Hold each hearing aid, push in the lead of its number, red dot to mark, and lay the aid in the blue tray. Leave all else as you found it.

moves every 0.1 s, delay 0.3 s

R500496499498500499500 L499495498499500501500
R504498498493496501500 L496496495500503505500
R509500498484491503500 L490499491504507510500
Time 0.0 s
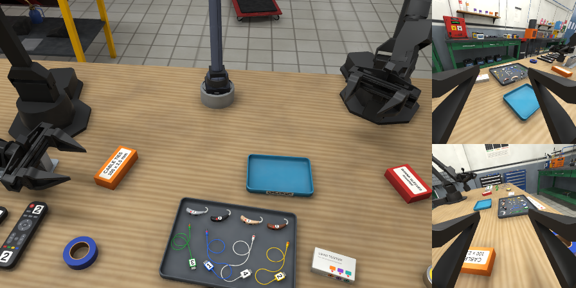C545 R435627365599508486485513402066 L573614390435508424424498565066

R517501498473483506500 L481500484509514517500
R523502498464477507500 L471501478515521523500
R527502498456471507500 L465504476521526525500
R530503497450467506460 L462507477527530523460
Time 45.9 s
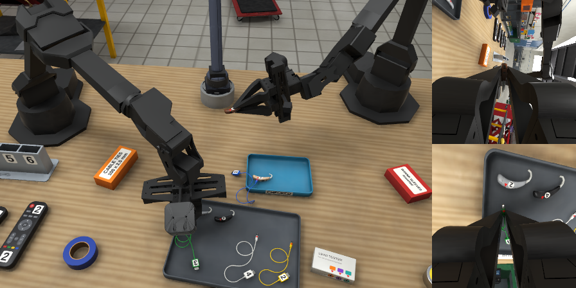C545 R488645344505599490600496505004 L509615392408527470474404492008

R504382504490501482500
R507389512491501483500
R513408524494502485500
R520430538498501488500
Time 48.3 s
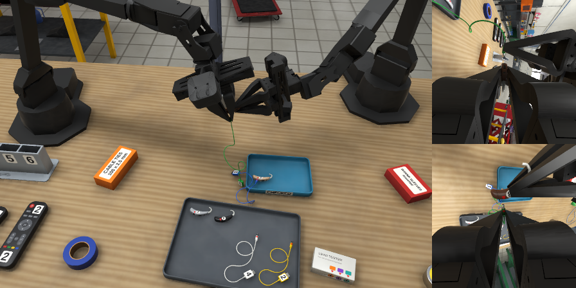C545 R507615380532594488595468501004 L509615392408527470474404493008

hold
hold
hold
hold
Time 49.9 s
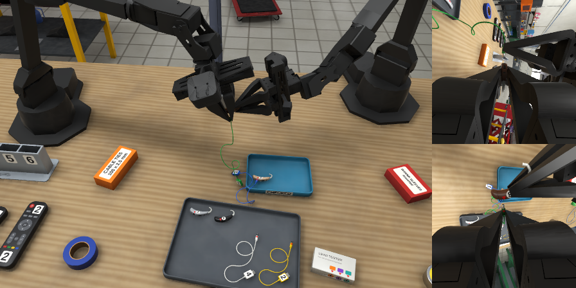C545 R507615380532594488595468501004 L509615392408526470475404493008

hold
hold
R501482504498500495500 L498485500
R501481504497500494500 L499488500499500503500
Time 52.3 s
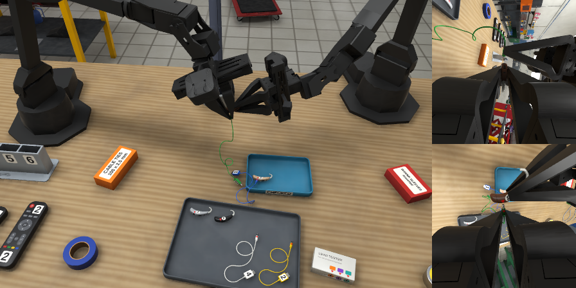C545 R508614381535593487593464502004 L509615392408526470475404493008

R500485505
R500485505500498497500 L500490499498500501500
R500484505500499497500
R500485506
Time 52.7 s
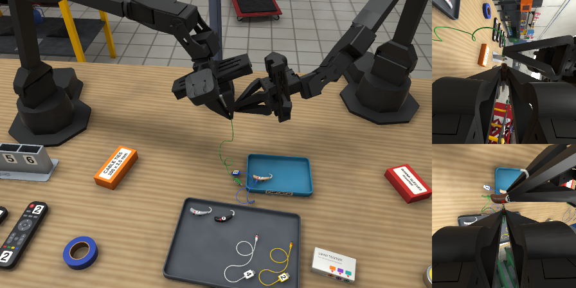C545 R508614382535593488593465502004 L509615392408526471475404493008

R500485505500499496500
hold
hold
hold
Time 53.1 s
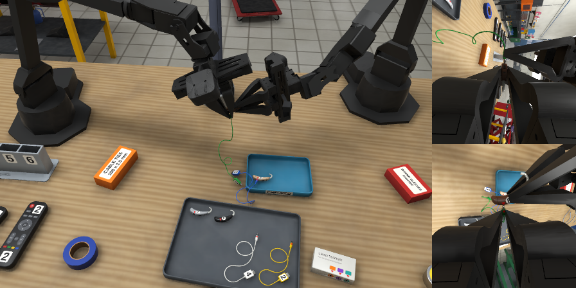C545 R507615383535593489594465502004 L509615392408527471474404494008

hold
hold
hold
hold
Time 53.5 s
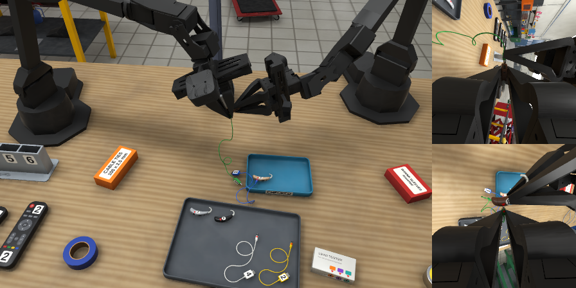C545 R508615383535593489593465502004 L509615392408527471473404494008

hold
hold
hold
R501483505497499496500 L501488496
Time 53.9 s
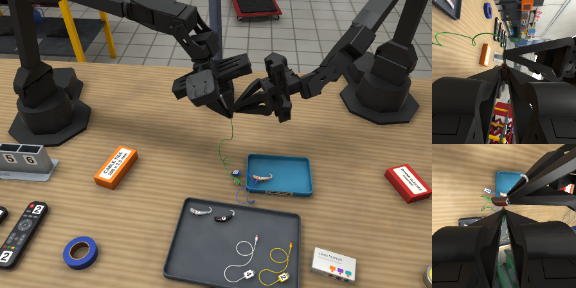C545 R508615383535593489593465502004 L509615392408527471473404494008

R502482507495500495500 L501488495499499503500
R502482508493500494500 L501488494
R503481509493500493500 L502487492499498503500
R504482512 L502488490
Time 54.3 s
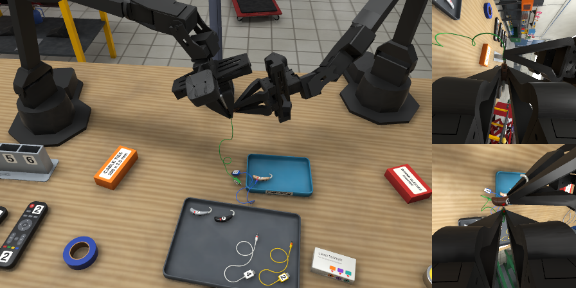C545 R508615383536593489593464503004 L509615392408528471473404494008

R505482516496498494500 L503488487499497503500
R506481521 L503487484499496503500
R508481526499496495500 L504487481499495503500
R509481532500495495500 L505487478499494503500
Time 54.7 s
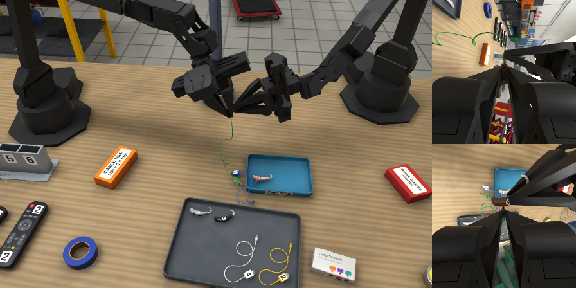C545 R508615383538591483593462503004 L509615392408528471473404493008

R511481536501493495500 L506488476499493503500
R511481538 L507488475
hold
hold
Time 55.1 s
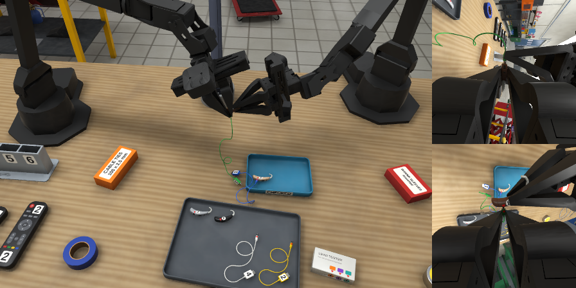C545 R507614383538590481592462503004 L509615392408527471473404494008

hold
R507483521501500496500 L504488486499497503500
R502484508500506496500 L501488494499499503500
R501484505500509496500 L501488495
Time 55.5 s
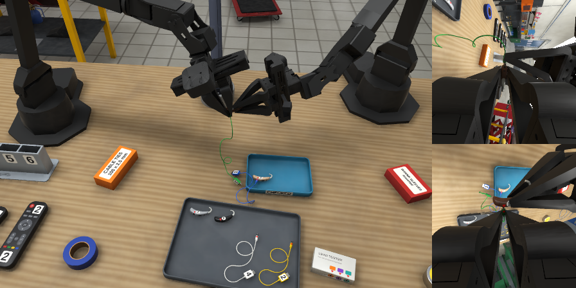C545 R507614383538591481592462503004 L509615392408527470474404494008

R502483505499510496500 L501488494
R503483509500510496500 L502488492499498503500
R505482513500508496500 L502488489499497503500
R508481518500504495500 L503488486499496503500
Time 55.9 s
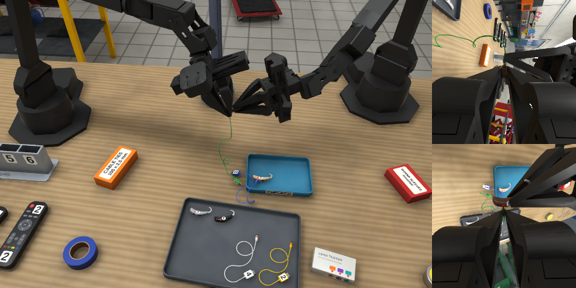C545 R507614383537591479592461495004 L509615392408527471473404494008

R510481524500499495500 L504489483
R513480529501496494500 L504490480499495503500
R514479534 L505490478499494502500
R516479536501494493500 L505490477
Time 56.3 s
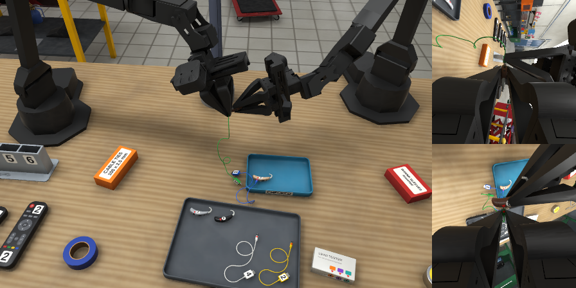C545 R507614383535591475591461484004 L509615392408527470474404493008

R517478539501493493500 L506490477500494502500
L506490477
hold
hold
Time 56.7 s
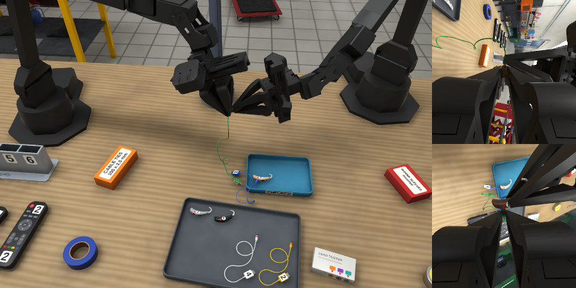C545 R506614383534591475591461483004 L509615391409527470474404493008

R510482523501497495500 L503489487499497503500
R504486509500501497500 L501488495499499503500
R503487506499503498500 L501487496
R504488506499503499500 L501487495
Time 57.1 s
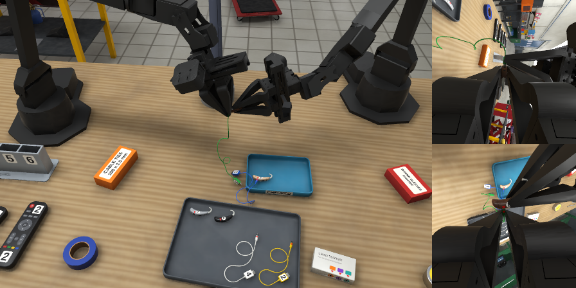C545 R506614383534591475590461483004 L509615391408527470474404493008

R505488509500502499500 L502488492499498503500
R508488513500501498500 L503488489499497503500
R510488518 L503488486499496503500
R513487523501497496500 L504488483
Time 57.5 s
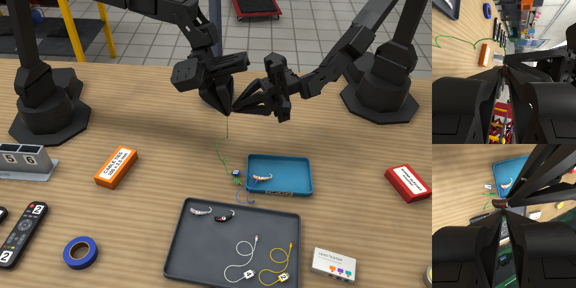C545 R506614384532591473590462479004 L509615391408527471474404493008

R515487528 L504489481499495502500
R516486530502494495500 L505490480
R517485533 L505490479500494502500
R518485536502493494500 L505490478
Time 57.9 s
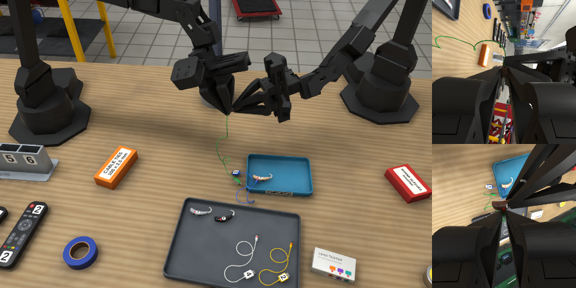C545 R506614384531591473590463476004 L509615391408527470474404493008

hold
hold
R514483527501495494500 L503489483499496503500
R509482518501496494500 L501488489499497503500
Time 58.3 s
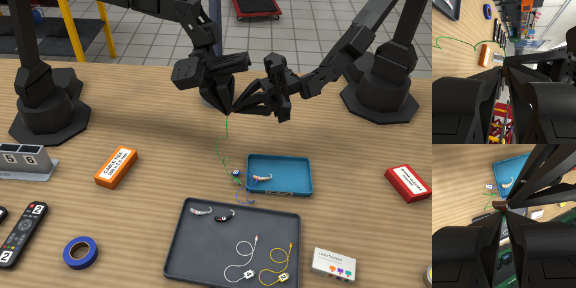C545 R506614384530591473590463476004 L509615391408527470474404493008

R506483511500498495500 L500488493499498503500
R503485504499499496500 L499488498499500503500
R501485500 L499488500
R500485497499500497500 L499488502498501503500
hold
hold
R499485496
hold
L499488501499500503514
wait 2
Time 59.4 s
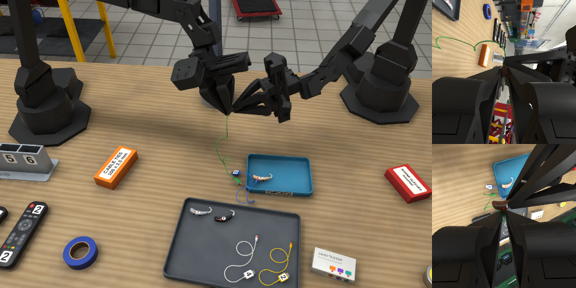C545 R506614384531591473590463476004 L509615391408527470474404493008

hold
hold
hold
L508484502
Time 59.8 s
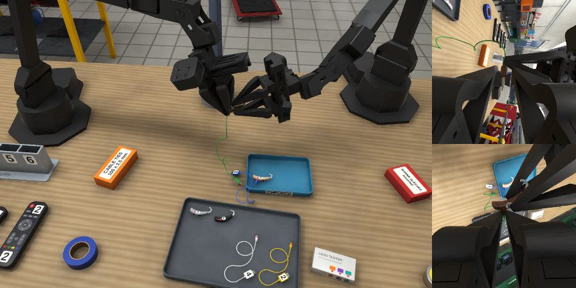C545 R506614384530591473590463476004 L509615391408527470474404493022

L519478503499499503500
L536466506
L549457507498498503500
L554454509497498503500
R500486497 L551456510496498502500
R497489496498499497500 L539466509
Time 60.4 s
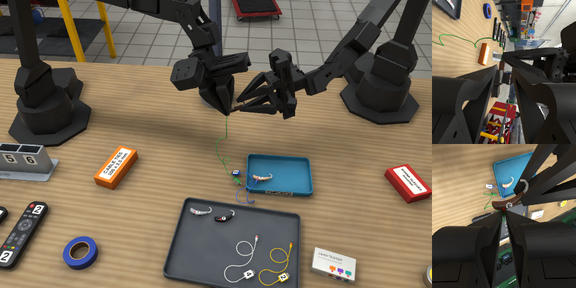C545 R506614384530591473590463476004 L515611393408527470475404491022

R497495494497498498500 L526475507
R510513495495495501500 L516484505
R529531497493492504500 L510488503498500502500
R545551498491490508500
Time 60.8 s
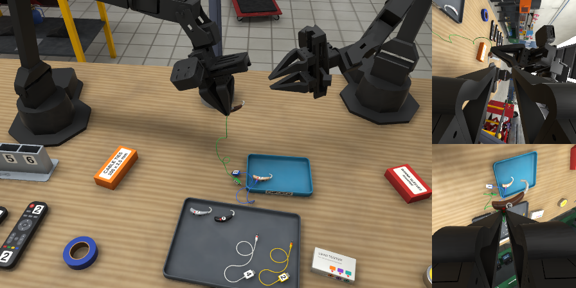C545 R506614384530591473590463477004 L529599396409525468476403492022

R556557500490488509500
R555555500490488508500 L503492500
R547552498491490506500
R533546497493493503500
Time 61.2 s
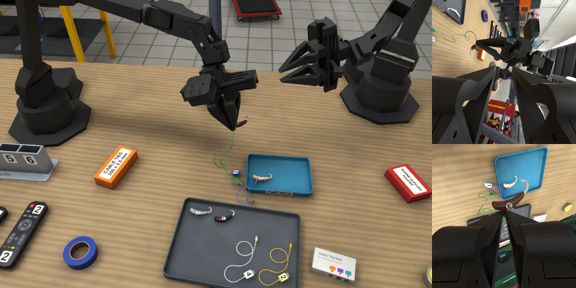C545 R513628382525592469594469485004 L532598397409525468476403493022

R521539499
R513525500497498499500
R510512500
R507502501
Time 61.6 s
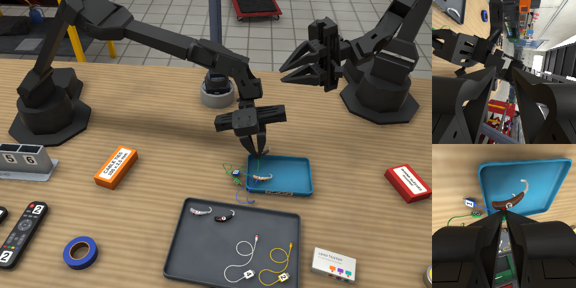C545 R525648382519591464598478497004 L532598397409525468476403494022

hold
R506494501
hold
R505494502
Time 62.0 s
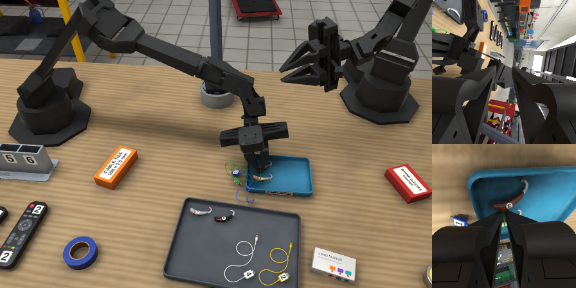C545 R527655381519591463598479498004 L532598397409525468476403494022

hold
R505494502500499498510
R505494502500499498509
hold
hold
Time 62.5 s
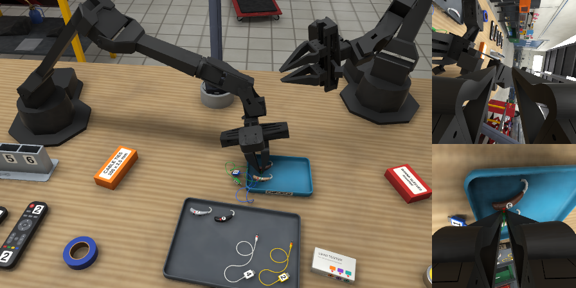C545 R527655381519591463598478498004 L532598397409525468476403494022

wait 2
R505475500499500496500
R506457499500500495500
R503440499503502494500
R499425498508507492500
R489431495522517491500
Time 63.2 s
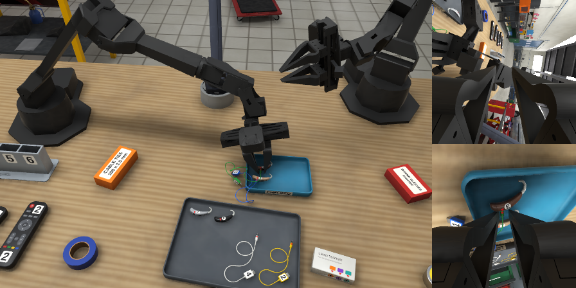C545 R527656381519591463598478498013 L532598397409525468476403493022

R478447492537528491513 L501492499498500502500
R469463490548536491500 L498496493495503499500
R466471489552542491500 L493502484490507495500
R468472493552544490500 L486512471481514488500
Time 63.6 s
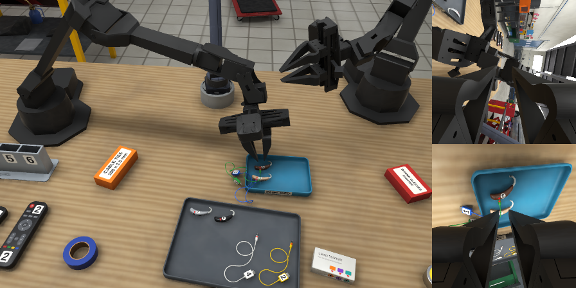C545 R524644383518595476597478485013 L532598397409525468476403493022

R471474499551545490500 L480520459473521482500
R474474502549547490500 L474529452467527477500
R475472502548548491500 L470536448464530473497
R476472500546549491500 L468539447463531470500
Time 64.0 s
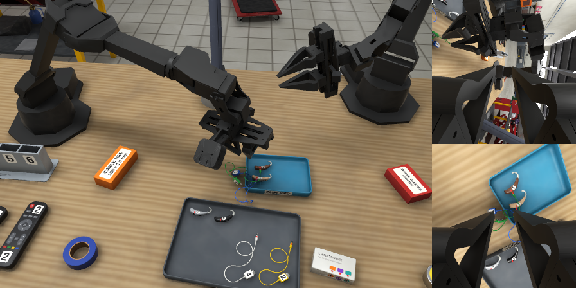C545 R513641380523595522576497435026 L530602392408530474467406508022

R476471498545550491500 L467540447463531468500
R477471496545552492500 L466538446462531467500
R477471495544553492500 L464537447462530466500
R477472493544553492500 L464536448463528466500
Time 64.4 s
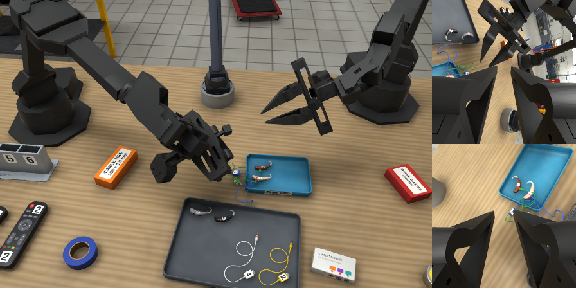C545 R504639381548572550534537414026 L521617377415552488450431552019

R477473492543554491500 L465534451466525468500
R479474491541553491500 L469531461473519476500
R480476491539551491500 L474528473481512486500
R484479492531541493500 L480519483489506494500
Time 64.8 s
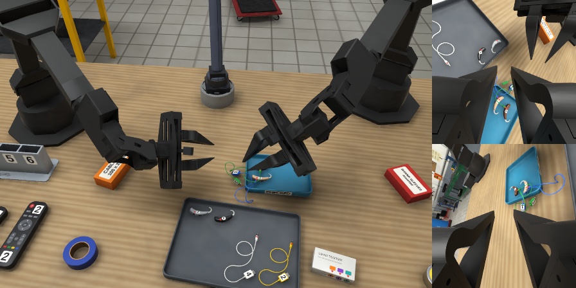C545 R496634381579544542491576436026 L512632360437577488455477586019

R487483493522530494500 L486509489
R493486497513519495500 L489499493
R496487498508512496500 L490494495
hold
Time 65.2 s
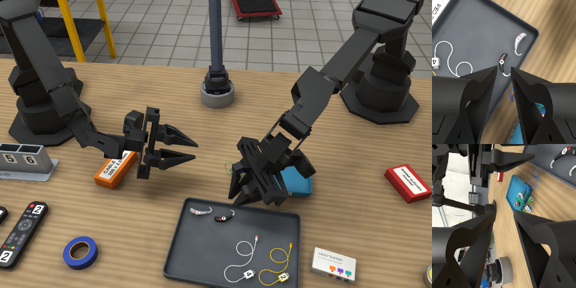C545 R489630378596528509474595481026 L506645353451585481466501594019

R500489500
hold
hold
L491494497498500503500
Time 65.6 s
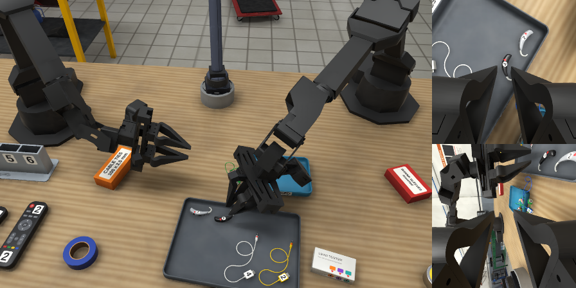C545 R488630377597526499474596494026 L505648352451585480466502594019

L489501497498499503500
L488504497
L488503497
L489499498498501502500
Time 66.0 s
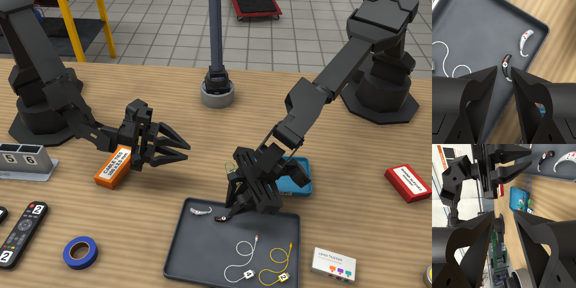C545 R488630377597526498474596495026 L505649351451585480465502594019

L490496497
L490493497497501503500
hold
hold
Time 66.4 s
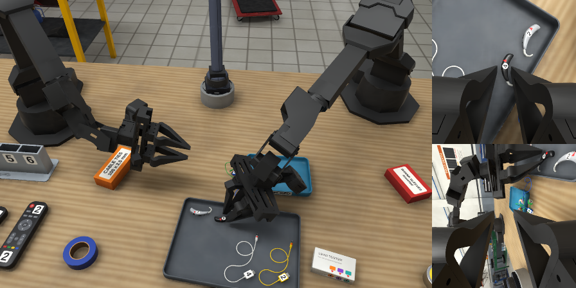C545 R488630377597526498474596495026 L503654351452585480465502594019

hold
L493489499
hold
L493488499
L493485499
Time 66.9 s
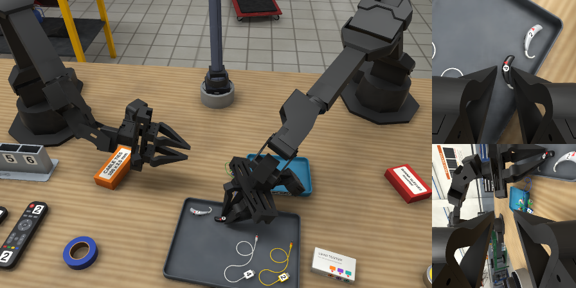C545 R487630377597526498474596495026 L503655351451585480465502594019

L493482499497501503500
L492481499
L492481498497501503481
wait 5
L494471496497500504500
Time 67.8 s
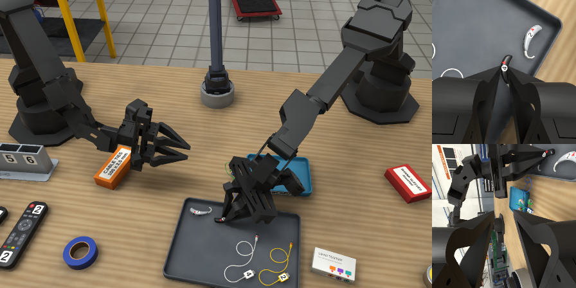C545 R487630377597526498474596495026 L503655351451585480465502594009

L495460495497499505500
L496444498499495509500
R502490500 L495428502501491515500
R504492494 L493421509503488521500
R507495486499501499500 L492428515504487524500
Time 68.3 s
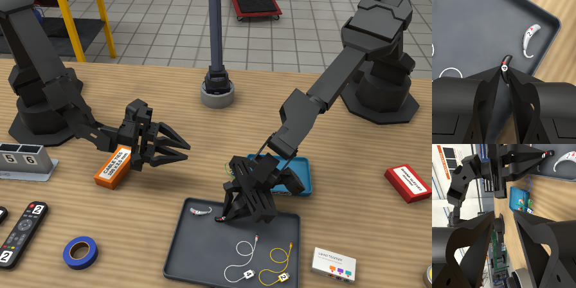C545 R487630377597526498474596495026 L503652351451585480464501593009

R513497473 L493442513503489521500
R517497462 L495454509501492516500
R519497457 L496465506500496511500
R518497458 L496470504
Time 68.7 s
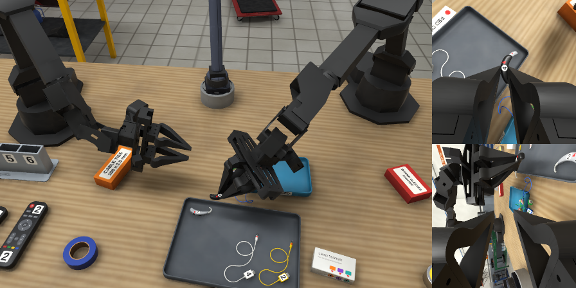C545 R489630375596526499474596495026 L501636355437575478454487588009

R515496467
R511494477
R507492485
R505492489
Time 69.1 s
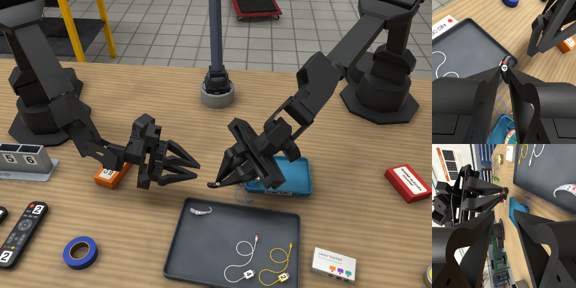C545 R494632363596526498474596496026 L500632357433571478452482586009

hold
hold
hold
hold
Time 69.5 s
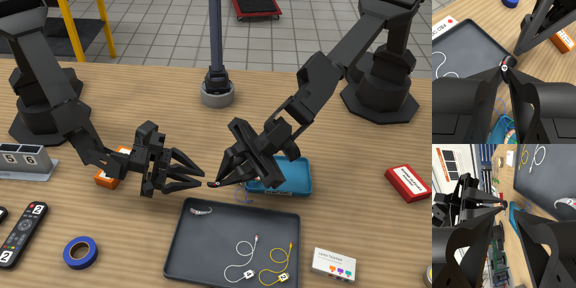C545 R495633361596527498473596495026 L500632357433571478452482586009

R508491496499501497500 L498479499
R513491497499500495500 L498480497497499503500
R516492498499500495500 L499481497
R517492499499499495500
R515492498499500496500
R513491497
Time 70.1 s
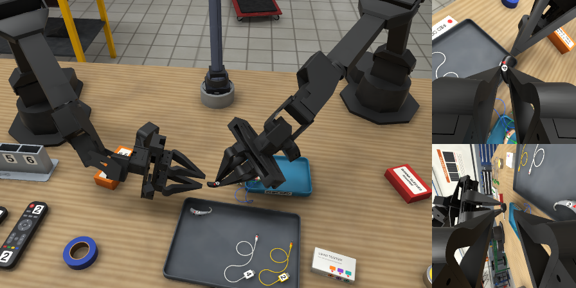C545 R497633360597525497474597496026 L500632357433571477452482586009

R512491497
hold
R508491498
R506490498
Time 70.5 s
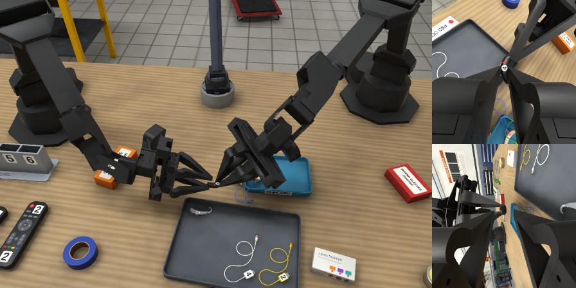C545 R500634360597524498476597497026 L500632356433571477451482586009

hold
hold
R504488497
R504488496498501498500 L498481497
